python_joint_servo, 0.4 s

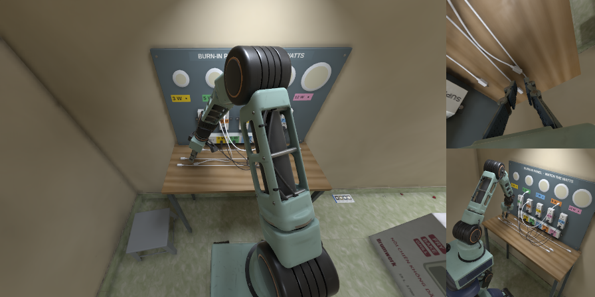R joints -15 39 9 103 26 27 -72, 525 284 69, 12 35 -93, -94 33 1, 21. Torso joints 307. Base. Camera 0 133 684, 69 -1 -72, -2 -100 0
arm.servo_j([-0.264, 0.684, 0.151, 1.790, 0.451, 0.467, -1.250])
arm.gripper.move(0.021)
torso.move(0.307)
base.move(0.000, 0.000, 0.000)

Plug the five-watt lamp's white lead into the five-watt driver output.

arm.servo_j([-0.221, 0.719, 0.206, 1.761, 0.411, 0.508, -1.366])
arm.gripper.move(0.014)
